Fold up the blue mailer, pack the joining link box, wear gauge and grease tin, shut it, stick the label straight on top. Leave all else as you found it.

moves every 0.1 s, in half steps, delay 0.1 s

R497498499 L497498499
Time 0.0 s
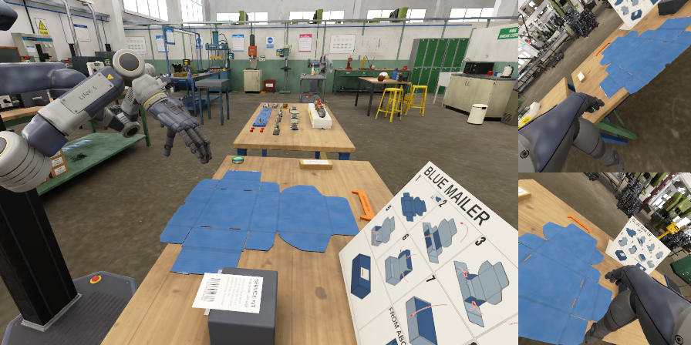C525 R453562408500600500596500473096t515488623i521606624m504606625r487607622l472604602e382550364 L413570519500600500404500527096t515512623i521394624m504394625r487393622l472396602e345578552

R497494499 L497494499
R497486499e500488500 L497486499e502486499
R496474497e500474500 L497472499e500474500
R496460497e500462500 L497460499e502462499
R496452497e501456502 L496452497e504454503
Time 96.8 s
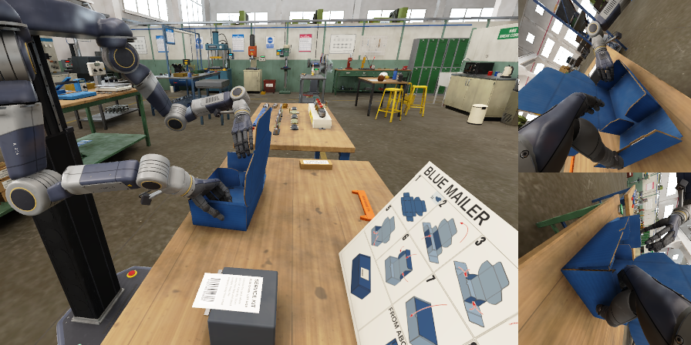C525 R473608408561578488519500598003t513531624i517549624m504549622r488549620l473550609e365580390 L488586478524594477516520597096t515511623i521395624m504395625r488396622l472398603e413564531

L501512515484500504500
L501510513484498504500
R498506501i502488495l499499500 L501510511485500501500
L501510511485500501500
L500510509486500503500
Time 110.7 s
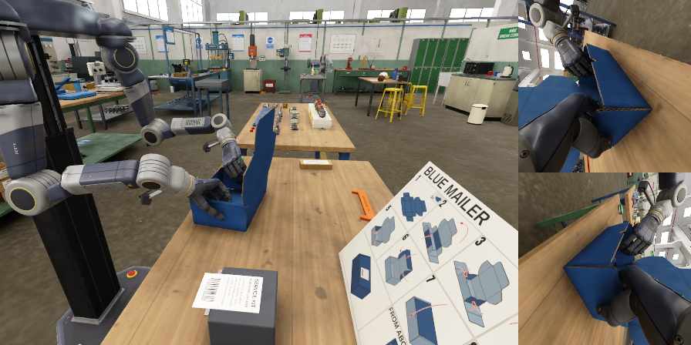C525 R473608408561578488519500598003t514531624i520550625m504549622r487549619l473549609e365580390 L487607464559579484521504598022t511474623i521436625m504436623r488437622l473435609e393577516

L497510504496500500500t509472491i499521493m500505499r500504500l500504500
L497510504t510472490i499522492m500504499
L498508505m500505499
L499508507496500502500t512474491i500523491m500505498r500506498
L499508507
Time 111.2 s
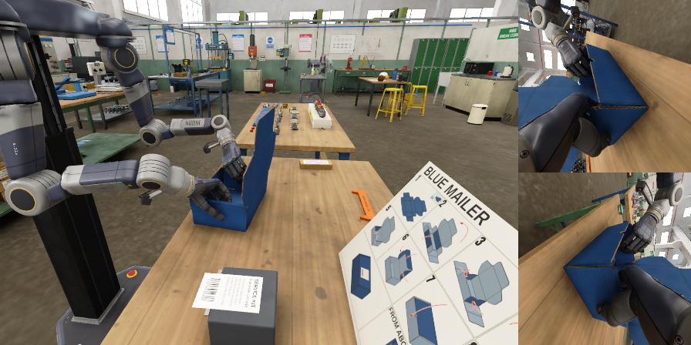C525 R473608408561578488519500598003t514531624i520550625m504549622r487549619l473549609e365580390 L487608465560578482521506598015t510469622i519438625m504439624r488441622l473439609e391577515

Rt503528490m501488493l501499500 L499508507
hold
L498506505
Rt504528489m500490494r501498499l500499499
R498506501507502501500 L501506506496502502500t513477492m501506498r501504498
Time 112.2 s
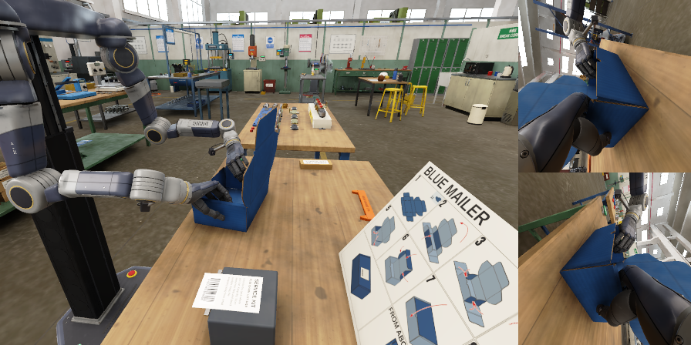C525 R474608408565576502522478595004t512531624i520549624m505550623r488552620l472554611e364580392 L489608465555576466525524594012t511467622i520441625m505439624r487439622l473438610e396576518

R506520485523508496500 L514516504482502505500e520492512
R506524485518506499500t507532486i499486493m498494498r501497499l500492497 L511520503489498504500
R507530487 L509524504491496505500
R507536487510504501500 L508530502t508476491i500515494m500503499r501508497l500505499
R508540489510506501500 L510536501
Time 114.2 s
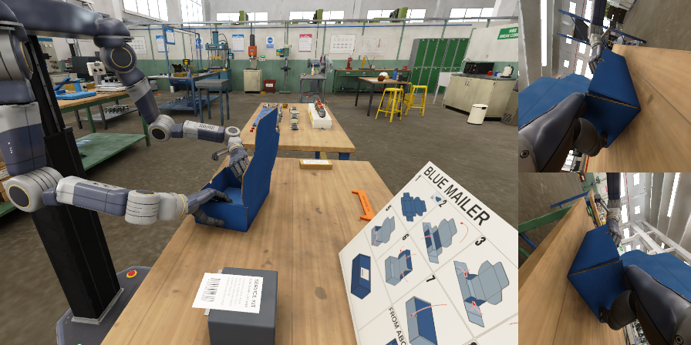C525 R473611408566574512526463589024t510526623i525565625m504564625r488566622l470573610e363580393 L490611466550574456524537590008t505465620i520444624m505439623r487434623l472428610e400574520

Rt504503501i495507500l502496499
Ri495503500l501496500 Lt502497499
hold
Rt501500500i498499500 Lt503497500
Ri500497500l500499500
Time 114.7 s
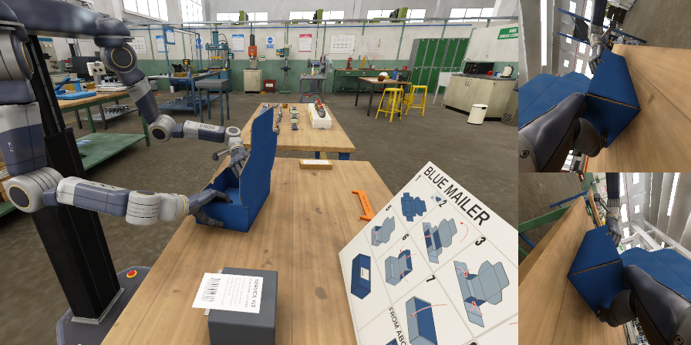C525 R474612407565575512527462589025t514528624i518571625m504565625r488566622l472569609e363580393 L490611465550575456523537590008t505464619i520444624m505439623r487434623l472428610e401574520

Ri501496500
Ri501496500
Ri501497500 Lt502497499
Ll500501501
Ri501498501 Lt503496499
R508528493t500504500i501501500m500495500r500495500 Lt510508505i501499502m499501502r500508499l501500499
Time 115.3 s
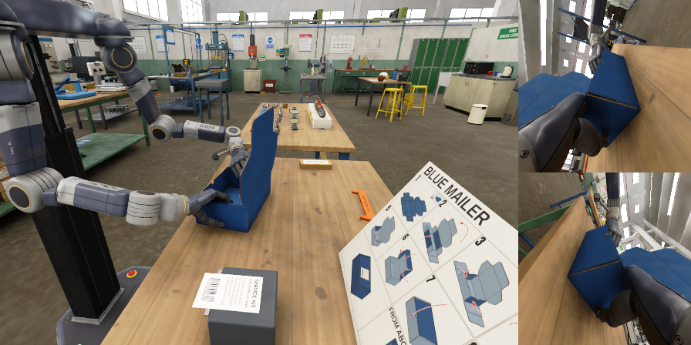C525 R474612407565575512527462589022t515528624i519566625m504565625r488566622l472568609e363580393 L490611465550575456523537590008t506464619i520444624m505439623r487434623l472427610e401574520

R508522493494500494500i501502500 L504522498501502493500t509509505l501497499
R507516496490500494500t500504500i501502500m500495500r500495500 L505518497503504494500i501502501m500502501r501502499l500495499
R507512496490500494500t500499500m500495500r500495500 L506512499505502493500t502503501i500505500m500504500
R508508498493498495500m500495500r500499500 L504508500504500491500i500505500m500504500l500498500
R505506497494498497500m500495500 L504506498503500494500i500505500m500504500
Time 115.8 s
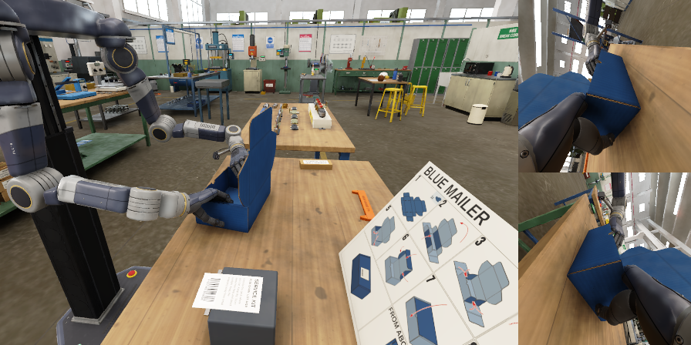C525 R474611407565576509527467590017t515530624i521568626m504558625r488561622l472568609e363580394 L491611465551576459525533591014t515473624i521446626m504441625r488437622l472423609e401574520

R506506494r500501499 L503506496504498495500t501490498i500504498m500501499r500502499l500501500
R507506492495498496500t501510498i500494499m500497499r500498499 L503504494t502477493i499510495m501504497r500503499
R507504483t502522493i500488497m501494497r500497499l500499500 L502504487503496496500t503468487i498515492m501507496r500504499l500502500
R509504470498496496500t504532486i499483494m501491494r500496499l500498500 L502502474504494495500t503471487i498516492r500504499
R512504459498494496500m501490494r500496499 L499502462504494495500i500517492m500508497l501502500
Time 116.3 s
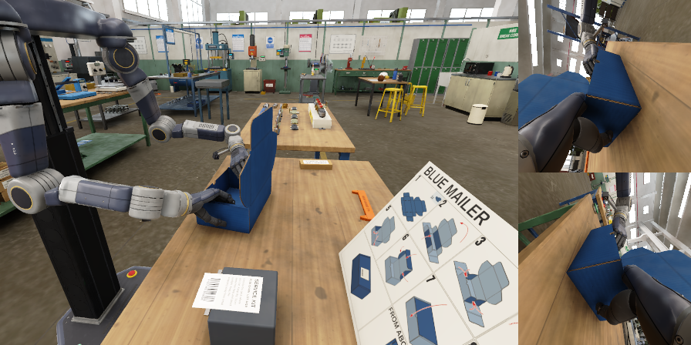C525 R476611405565576507525470592008t515534624i521559623m504556626r487560621l473567609e364580392 L491611463552576462524530592006t515466623i518448625m505443624r488438621l472424609e400574519

R516504450499494498500t504529487i500493497m500488494r501495498l500498500e525494450 L501502452502494495500t504472488i499518492r500504499
R520502441499492498500r501494498 L501502443501492497500m500509496l500502500
R522502431498492496500l500498500 L500502434501490497500t503471487m500508496r500504499
R525502425500490496500m502487494r500495498 L502502428501488497500
R527502421501490497500 L502502424501488497500r501504498l500502500
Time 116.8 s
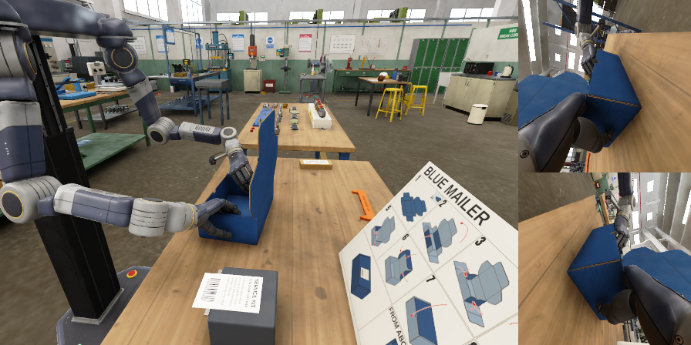C525 R481611390564576510518472594005t515536623i521555622m503556626r488560621l472566609e372578378 L493611449555576466518528594005t515466623i524449625m504444625r487439621l472427609e400575516

R524500427499492498500 L501502431501488497500e512498489
R515500457 L498502460
Lt504471487r500503499l500502500
L497502499
hold
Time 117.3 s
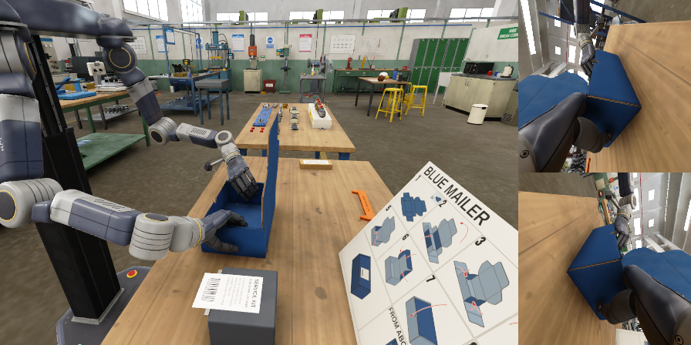C525 R485611378563577514512473596005t515536623i521555622m505556626r487560621l472565609e380573367 L493611438557576470513528595005t516466623i524449625m504444624r488440621l472429609e402575514

R497502499503502496500t502519493i499496499m500492496r501497499 L497502499499498498500t502480493i496512495m500505498r500502499
R497500499507500496500t500505499i500499500m500498499r500499500 L496500500495500498500t500495499i499503499m500501500r500501500
R495496498511500496500t500499500i500501500m500501500r500501500l500501500 L496496502490500499500t500501500i501499500m500499500r500499500l500498500
R493490499510502497500t500498500i501503500m500502500r500502500l500503500 L495490503491498500500t500502500i501498500m500498500r500498500l500496500
R490476499507504501500t500498499i500504500m500504500r500504500l500504500 L490476503495498503500t500502500i501496500m500496500r500496500l500495500
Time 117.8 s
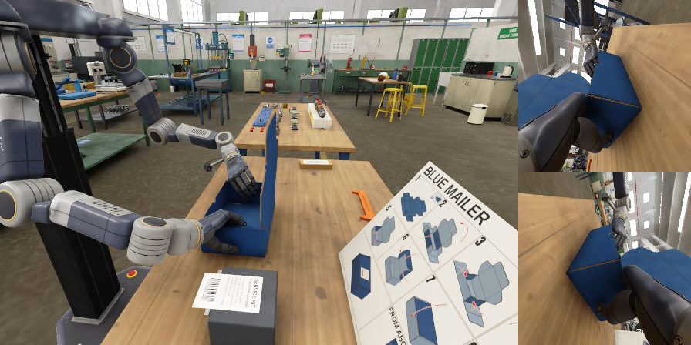C525 R485610378564575518511468594009t515533624i521556623m505557626r487561622l473566609e381573367 L493610438557575467513532594008t515469624i524448626m504443625r488438621l472429609e401575513

R486450499505502509500t501496500i500506501m500507500r500505500l500505500 L485452506499498510500t501504500i501493500m500495500r500495500l500494500
R479428500502502517500t500490500i500513502m500514499r500510500l500510500 L482428510502498517500t500512500i500482500m500487500r500488500l501492500
R474412498502502524500m500511499r500508500l500506500 L479410512506498524500t500509500m500489500r500490500l500493500
R469404494501506527500i500507501l500501500e503484464 L472404515505494527500t499504500i498490500r500496500l500498500
R462406484504512523500i500502501r500501500 L466406525502486524500i497497500l500503500
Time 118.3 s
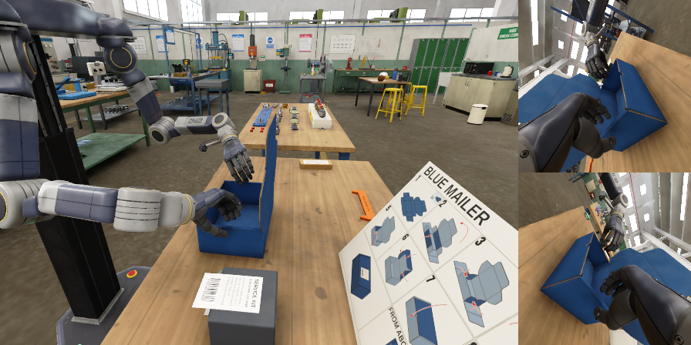C525 R479593377553583518519468593032t515523624i521570624m505571625r487572622l473576609e379572365 L488593440546583469506532595034t515479624i524430626m504429625r488426621l472418609e402575515

R454414478506520519500i500501501 L462414535500480521500l500506500
R449424473509528516500 L459424541496474518500l500506500
R454442475508528511500 L462442539494472515500
R473470485506516506500 L478470523498482508500
L495492507
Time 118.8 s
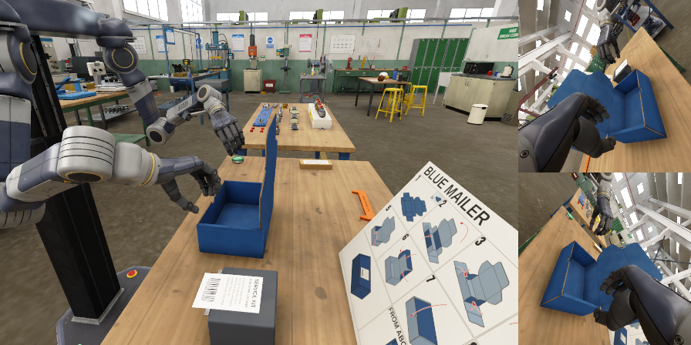C525 R467574371544589513542467585035t515522624i521572625m505572625r487572622l473574609e375572362 L478573449538589476481533592035t515478624i521429626m504428625r488427621l472426609e398576516

hold
R501500502500500500500
hold
hold
hold
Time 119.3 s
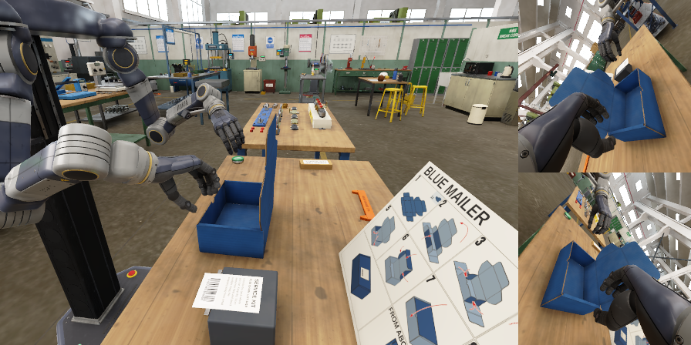C525 R467574371543589514543467584035t515522624i521572625m505572625r487572622l473574609e374572362 L478573449538590476480533592035t515478624i521429626m504428625r488427621l472426609e398576516

R498498501 L496500502
R498498501 L496500502
hold
hold
L515520482506514494500e527488515
L533544464510526490500
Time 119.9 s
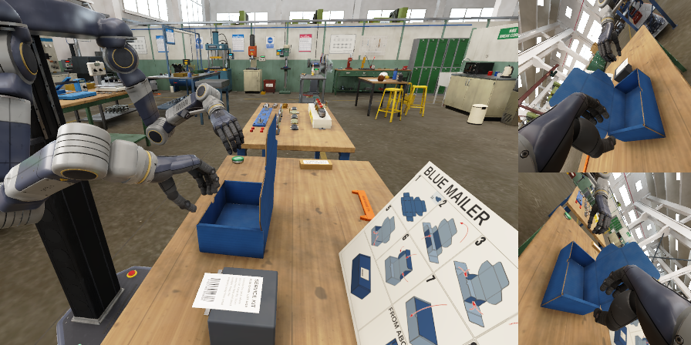C525 R467574371543589514543467584035t515522624i521572625m505572625r487572622l473574609e374572362 L478573450538590476480533592035t515478624i521429626m504428625r488427621l472426609e398576516

L540556457513528486500
L540558460513526486500
L534558470512520484500
R496498500 L528558480509514484500
L521556488507510485500
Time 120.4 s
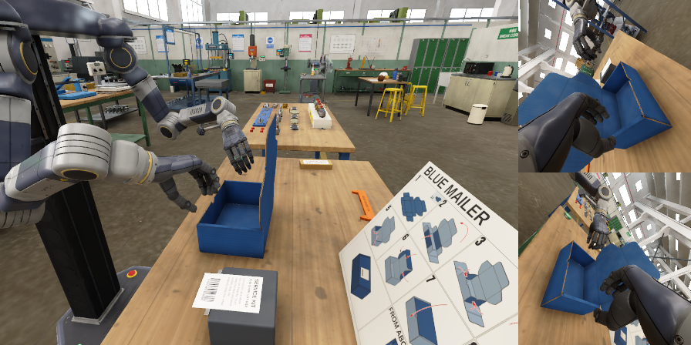C525 R467574370543589514543467584035t515522624i521572625m505572625r487572622l473574609e374572362 L488588440542588478505522597035t515478624i521429626m504428625r488427621l472426609e410571518

L519554494506508485500
L519552497505506484500
L514552497502504483500
L509550500502502483500
L505544502501500486500
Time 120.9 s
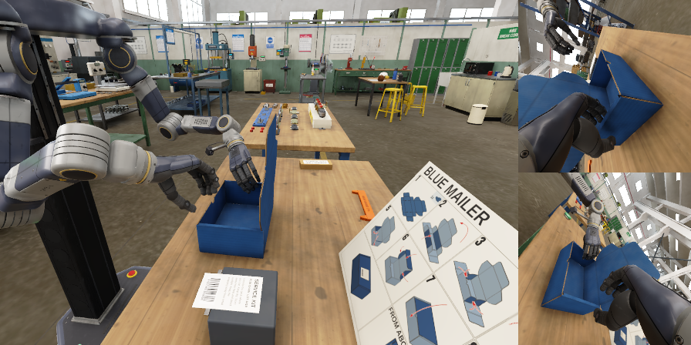C525 R467574370543589514543467584035t515522624i521572625m505572625r487572622l473574609e374572362 L494603438553582479515516598035t515478624i521429626m504428625r488427621l472426609e410571516

L501526502501500490500
hold
L498500501
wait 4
L501498502
hold
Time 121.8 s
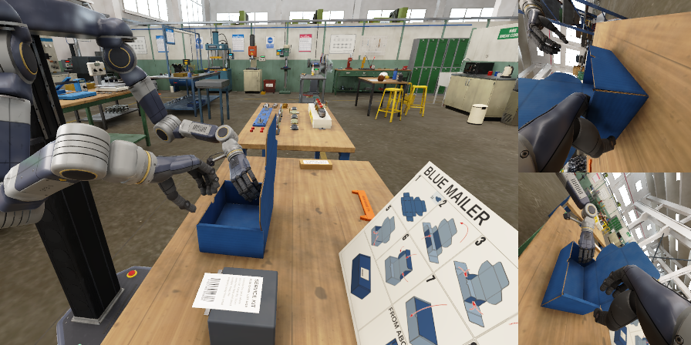C525 R467574370543589514543467584035t515522624i521572625m505572625r487572622l473574609e374572362 L495609438559578480516513598035t515478624i521429626m504428625r488427621l472426609e407573515

hold
hold
L496498502492500502500t500496500i500506500m500504500r500505500l500505500
L497500504488500502500
L497502504485500501500t500496500i500506500m500504500r500505500l500505500
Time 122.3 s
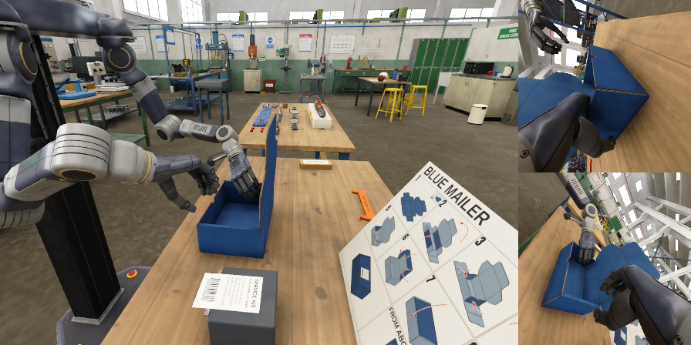C525 R467574370543589514543467584035t515522624i521572625m505572625r487572622l473574609e374572362 L496609438558578477516517597030t515476624i521432626m504430625r488430621l472429609e407573515

L499500503485500501500t500497500i500506500m500504500r500505500l500505500
L499502503488498502500t500497500i500506500m500504500r500505500l500506500
L499502503489498501500t500496500i500506499m500504500r500505500l501506500
L499504503489500501500t500496500i500506499m500505500r500505500l501501500
L499506503491500500500t500496500i500505500m500505500r500505500
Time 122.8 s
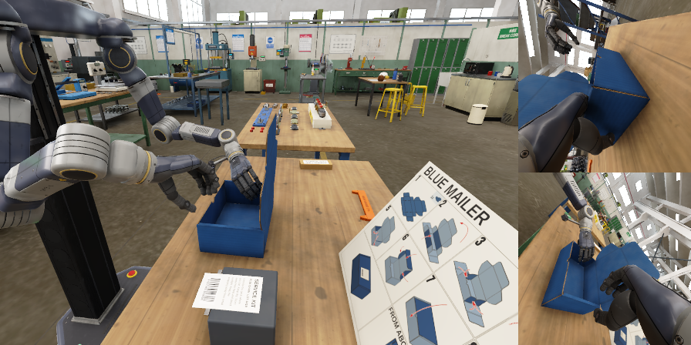C525 R467574370543589514543467584035t515522624i521572625m505572625r487572622l473574609e374572362 L496609438557576468515529595017t515471624i521441625m504437625r488438621l472436610e405574514

L499510503492500502500t500501500m500505500r500505500
L499514503492500502500i500504500m500505500r499500500
L501518502494500501500i500505500m500505500
L501524502494500501500m500505500
L504526503m500505500
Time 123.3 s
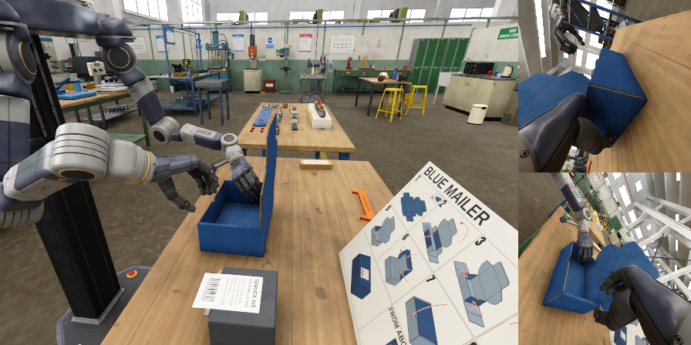C525 R467573370543589514543467584035t515522624i521572625m505572625r487572622l473574609e374572362 L496611437556574462515536592011t514472624i521448626m504445625r487440622l473434610e405574513

L504528503499500498500t501492499i499503499m500501499r501501500
Lt503480494i499509496m501503497r501503499l500502499
Lt504469488i498515493m501507496r501504499
L503528501t505467486i498516492m501508496r500504498
Lt505467486m500509496
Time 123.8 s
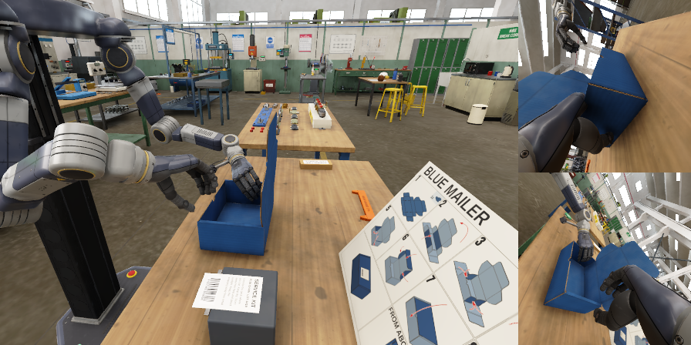C525 R466573370543589514543467584035t515522624i521572625m505572625r487572622l473574609e374572362 L496611438555574462514537592006t514469624i523451625m504446625r488441621l473435609e406574513

hold
hold
Lt504475491i497512495m501507497r501503499l500501500
Lt501491498i499504499m501502499r500501500
Lt500501500i500499500m500499500r500499500l500499500
Lt500502500i500497500m500498500r500498500l500498500
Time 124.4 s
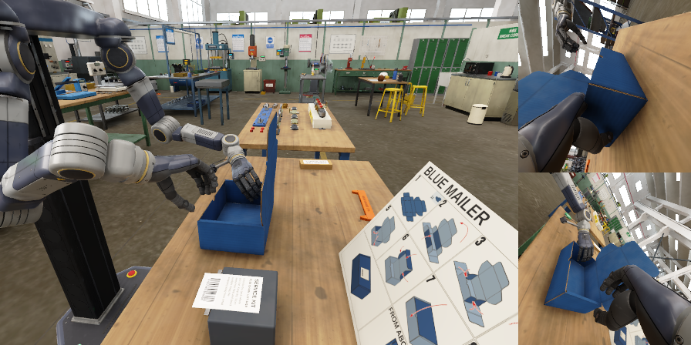C525 R466573370543589514543467584035t515522624i521572625m505572625r487572622l473574609e374572362 L496611438555574462514537592005t514469624i524451625m504446625r488441621l473434609e406574513

Lt500503500i500496500m500497500r500496500l500496500
Lt501503500i500496500m500496500r500496500l500495500
Lt501506500i500487500m500491500r500494500l500495500
Lt502504500i499488500r500497500l500499500
Lt501500500r500499500l500502500
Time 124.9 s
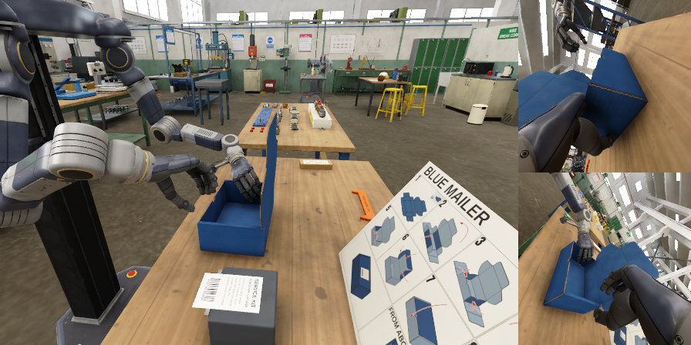C525 R466573370543589514543466584035t515522624i521572625m505572625r487572622l473574609e374572362 L496611437554575462513537592017t514474624i524444625m504440625r487435621l473428609e406574513

Lt501496500i498497500m500498500l500504500
Lt500496500
Li499499500
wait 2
Lt500498500
hold
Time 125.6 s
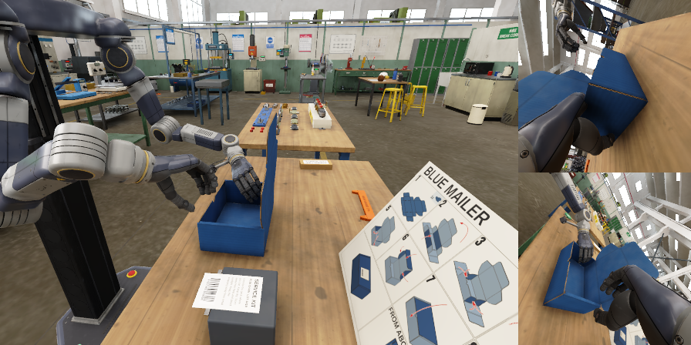C525 R466573370543589514543467584035t515522624i521572625m505572625r487572622l473574609e374572362 L496611438554575462513538592023t515472624i521434625m504435625r487434621l473432609e406574513

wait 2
L500514500514502492500t500498500e503498510
L499500498531504490500
L497486495536504487500t500499500
L494476494533502489500t500501500
L494478497520500491500
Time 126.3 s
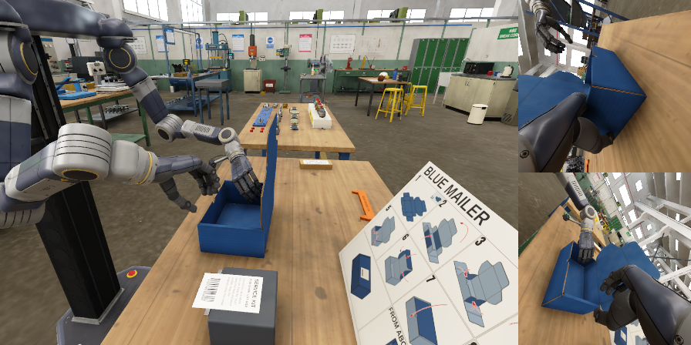C525 R468574370543589514543467584035t515522624i521572625m505572625r487572622l473574609e374572362 L496610438557579477516516597021t515471624i521434625m504435625r487434621l473432609e408572516

hold
hold
hold
hold
hold
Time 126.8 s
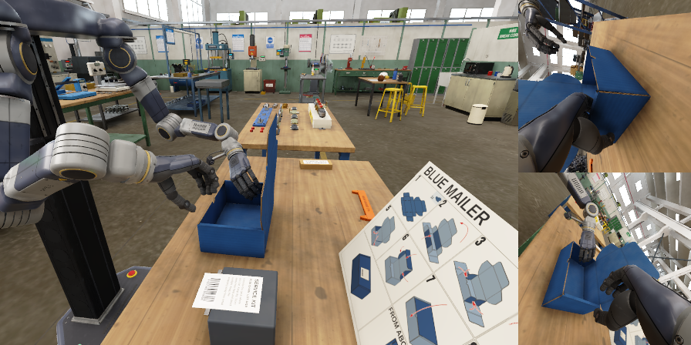C525 R467573370543589514543467584035t515522624i521572625m505572625r487572622l473574609e374572362 L496608438559578482516510598022t515472624i521434625m504435625r487434621l473432609e409572516

hold
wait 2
Lt500495500i500504500m500505500r500504500l499505500
hold
Lt500495500i500504500m500505500r500505500l500505500
Lt500495500i500504500m500505500r500505500l500505500
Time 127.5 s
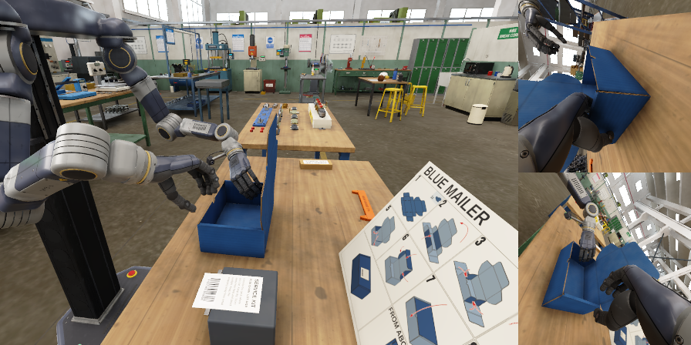C525 R467574370543589514543467584035t515522624i521572625m505572625r487572622l473574609e374572362 L496608438559578482516510598014t515468625i521438625m504440625r487438621l472437609e409572516

Lt500501500i500504500m500505500r500505500l500505500
Lt500502500i500505500m500505500r500505500l500505500
Li500505500m500500499r500499500l500505500
Li500505500r500498500l500505500
L499500503i500505500m500498500l501500500
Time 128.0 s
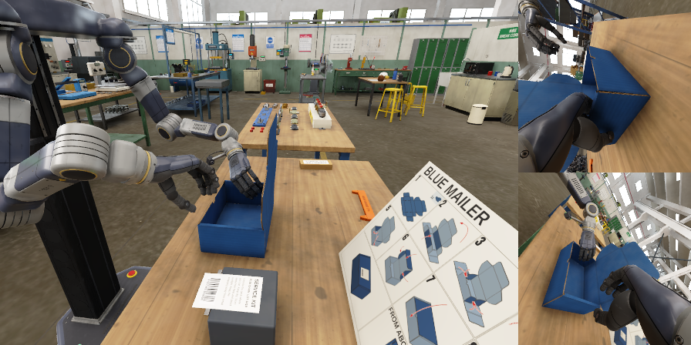C525 R467574370543589514543467584035t515522624i521572625m505572625r487572622l473574609e374572362 L496608437559578482517510598010t515469625i521445625m504444625r487442622l472443609e409572516

Lt501492498i499502499m500501500r500501500l501502500
Lt502479493i499508496m500505498r500502499l501502499
Lt503469487i499514493m500508497r501504499
Lt504468486i499517492m500508497r501504499l500504499
Li498519491l500503499
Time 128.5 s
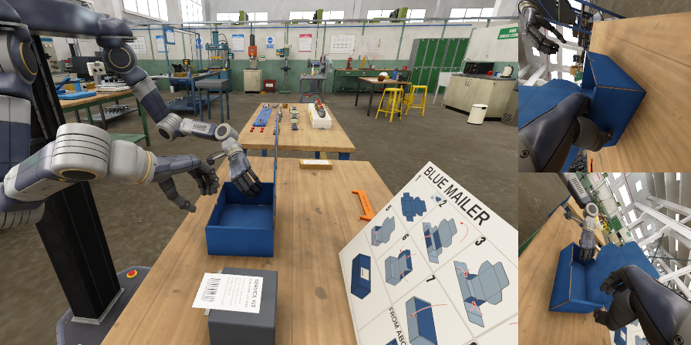C525 R467574370543589514543467584035t515522624i521572625m505572625r487572622l473574609e374572362 L496608438560578482516510598004t516464624i522446625m504445624r488444621l472444609e409572516

Lt503470486m501508496
Lr500503499l501504499
Ll501503499
hold
L498500501496498502500
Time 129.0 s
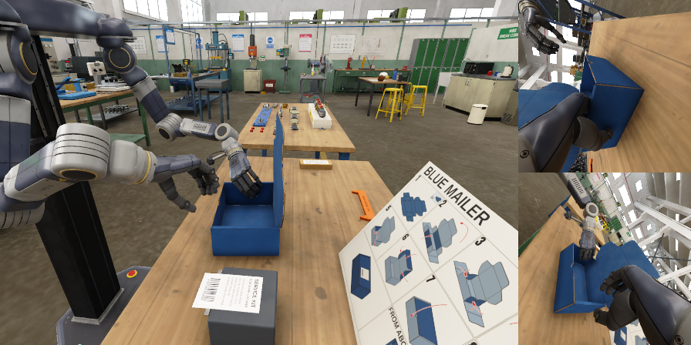C525 R467574370543589514543467584035t515522624i521572625m505572625r487572622l473574609e374572362 L496608438559578482517510598004t516464624i521445625m504445624r488445621l472445609e409572516

L498502501494498501500
L499506503488500502500
L497510504481500503500
L497516504480500504500
L499520503483500502500
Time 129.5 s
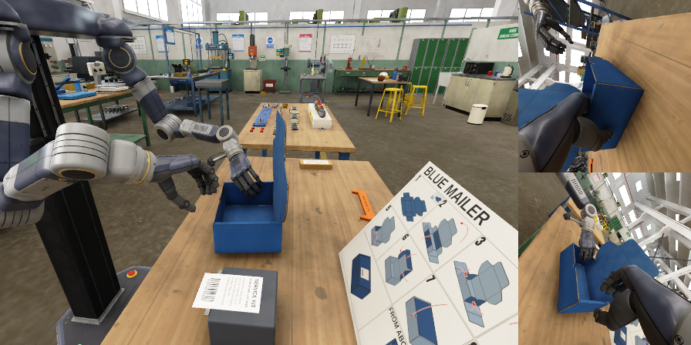C525 R467573370543589514543467584035t515522624i521572625m505572625r487572622l473574609e374572362 L496608438559577474516520597004t515464624i521446625m504445624r488445621l471445609e408572516

L498524501489500504500
L499528498493500504500t504469485i499517492m500507497l502503499
L498534496493500504500
L499538498
L501542497496500505500l502503499
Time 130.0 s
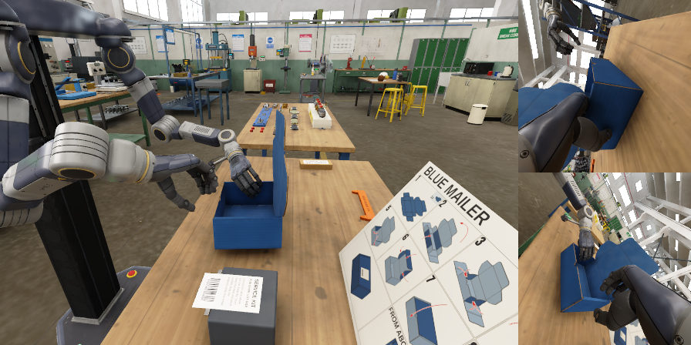C525 R467573371543589514542467584035t515522624i521572625m505572625r487572622l473574609e374572362 L496609439559574468516529594003t513463623i519445625m504445625r488444621l471442610e405573515

L500548496
L499548494
L501546493
hold
hold
L501540490506508506500
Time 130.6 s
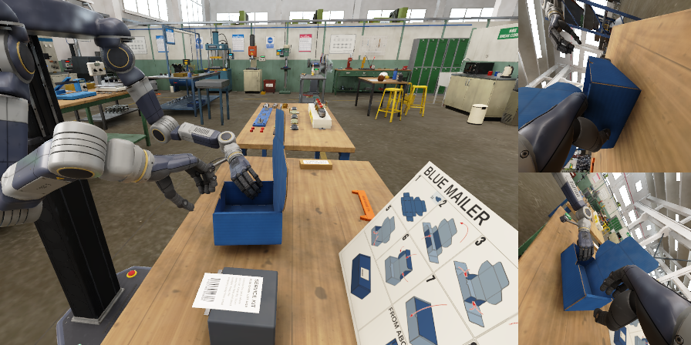C525 R466573371543589513542467584035t515522624i521572625m505572625r487572622l473574609e374572362 L496610439559573467515531594003t511462622i519444625m503444625r487443622l470441610e405574515

L500534488510512506500
L500530488512512505500
L499526487512514505500
L499522489511514503500
L497518490511514503500
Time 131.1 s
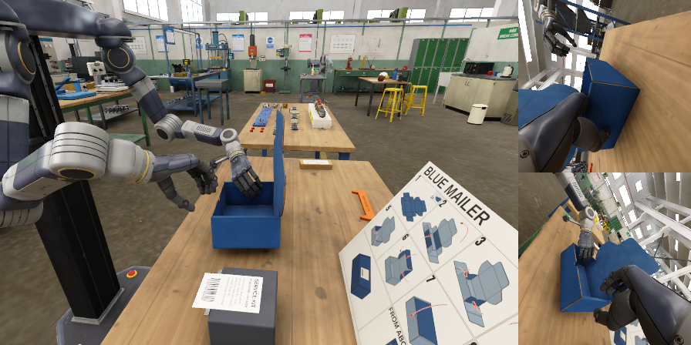C525 R467573371543589514543467584035t515522624i521572625m505572625r487572622l473574609e374572362 L496609438556577469522522595003t512462622i519444626m503444625r488444621l471443609e410571516

L498514492513512502500
L496512493511512503500
L497512495506510503500
L496512497
hold
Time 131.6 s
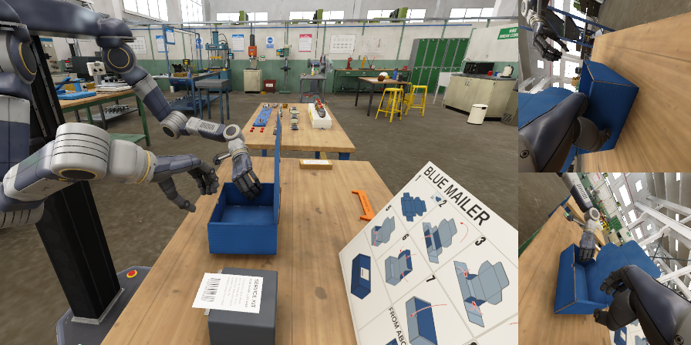C525 R467573370543589514543467584035t515522624i521572625m505572625r487572622l473574609e374572362 L496609437554579472528515595003t513462622i519443626m504444625r488445621l472445609e414569516

hold
Lt503485495i501511496m501504498r500501500
Lt501500500i500501500m500501500r500501500l499500500
Lt500501500i500499500m500499500r500498500l500498500
Lt500502500i499497500m500497500r500497500l500497500
Lt500502500i499496500m500496500r500495500l500495500
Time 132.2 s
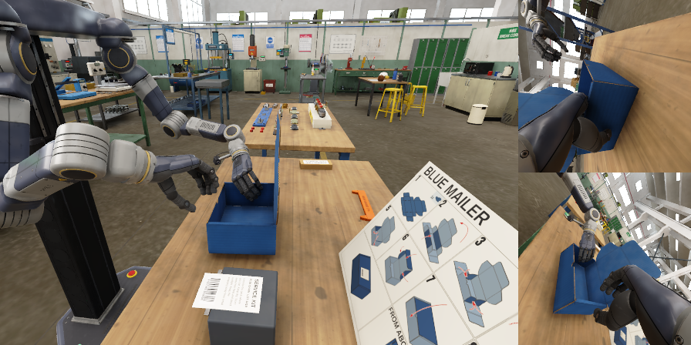C525 R467574370543589514543467584035t515522624i521572625m505572625r487572622l473574609e374572362 L496610436553580471529515595007t512465623i519442626m504443625r488444621l471444609e414569516

Lt501507500i500491499m500491500r500491500l500491500
Lt502515501i501485499m500487500r500486500l500488501
Lt502513501i502486499l500489501
Lt502506501i502490499l501492500
Li502495499
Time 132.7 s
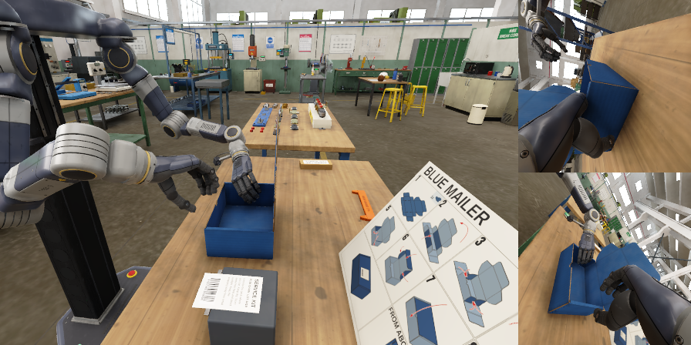C525 R467573370543589514543467584035t515522624i521572625m505572625r487572622l473574609e374572362 L496611436552580471529515594035t514478624i520427625m504430625r488430621l471430610e415569516

Li501502500
Li500505501
L499500503l500499500
L499498503500498500500i500503501
L496486502504492503500i500502500
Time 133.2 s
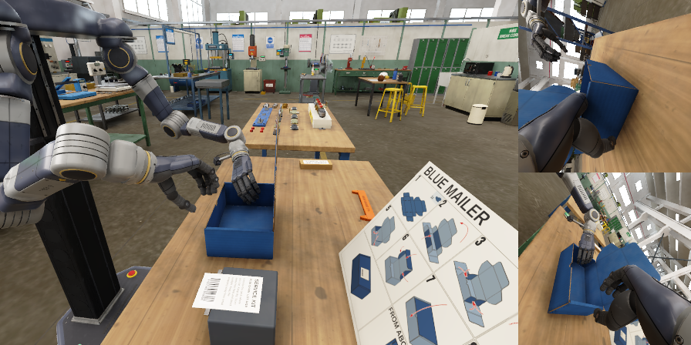C525 R467574370543589514543467584035t515522624i521572625m505572625r487572622l473574609e374572362 L496610436552580471529515595036t515478624i521427625m504428625r488428621l472426609e415569516

L493466504507480508500e503494514
L493444504509478513500e514486517
L494432506511484519500
L495430503512494526500
L497432504510500531500
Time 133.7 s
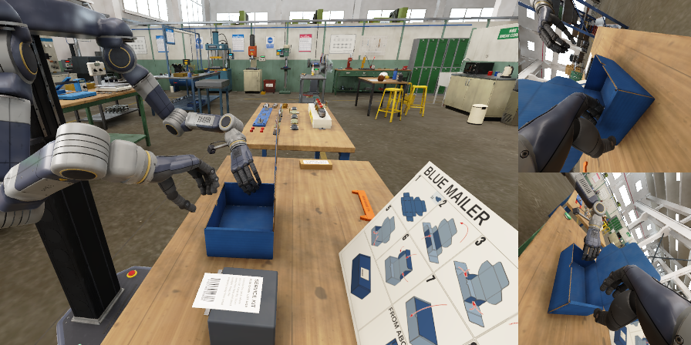C525 R467573370543589514543467584035t515522624i521572625m505572625r487572622l473574609e374572362 L494600438547587484515511598035t515478624i521429625m504428625r488428621l472426609e417566519

L498446505509502534500
L498472513509502534500
L499490519511502533500
L502496529510502531500
L501498527506502524500
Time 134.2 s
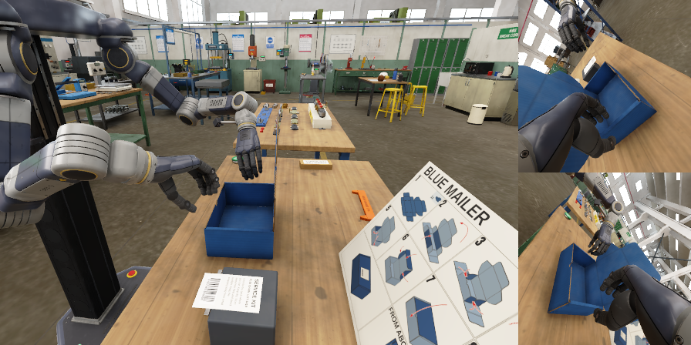C525 R467574370543589514543467584035t515522624i521572625m505572625r487572622l473574609e374572362 L493590440519598493513505599035t515478624i521429625m504428625r488428621l472426609e432555518

hold
L497500504
hold
hold
L499506498501496502500
L499512494499492503500
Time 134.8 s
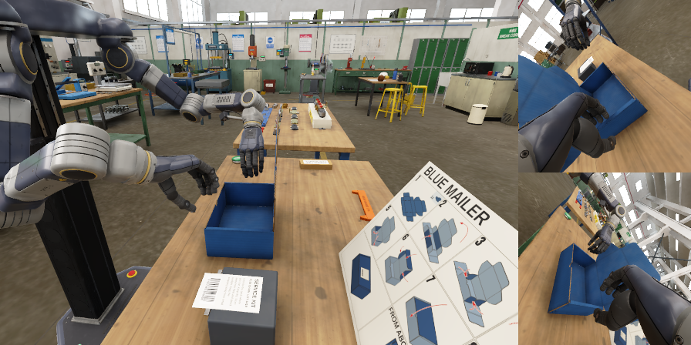C525 R467574370543589514543467584035t515522624i521572625m505572625r487572622l473574609e374572362 L493590444508600496513503599035t515478624i521429625m504428625r488428621l472426609e435552517

L496516493499492503500
L498514496501494502500
L497514499
L498512501
L498512501
